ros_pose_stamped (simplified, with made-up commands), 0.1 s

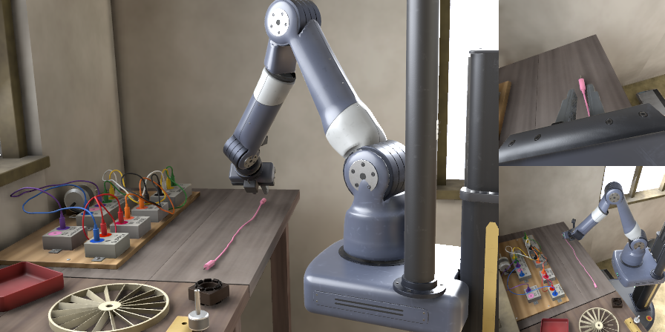R 470 -256 51, 20 -76 -62, -96 -26 1, 21. Base. Camera -314 1203 458, 48 -86 -20, -88 -48 -4
pose: {position: {x: 0.4700, y: -0.2565, z: 0.0511}, orientation: {x: 0.716, y: -0.545, z: 0.346, w: 0.268}}
gripper: {position: 0.0209}
base: {forward: 0.0000, left: 0.0000, turn_left: 0.000}

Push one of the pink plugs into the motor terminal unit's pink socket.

pose: {position: {x: 0.4757, y: -0.2719, z: 0.0407}, orientation: {x: 0.713, y: -0.548, z: 0.345, w: 0.269}}
gripper: {position: 0.0197}
base: {forward: -0.0001, left: 0.0000, turn_left: 0.000}
